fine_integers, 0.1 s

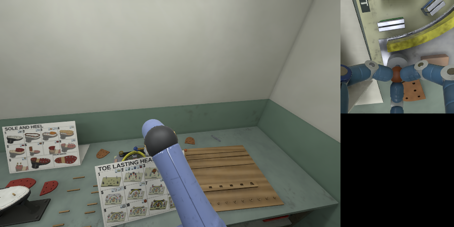R 580 154 89, -1 1 -100, 82 -57 -1, 12, tips 0 -15 132, 12 6 132, -12 7 132. Base. Camera 28 137 807, 82 -14 -56, -16 -99 0
57954,15409,8937,-27748,-14522,31,1215,0,-1503,13183,1196,609,13182,-1212,655,13168,0,0,0

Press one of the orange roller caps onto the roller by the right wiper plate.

57975,15389,8336,-27750,-14524,34,0,0,-1005,12853,589,244,12837,-505,194,12591,1,4,0
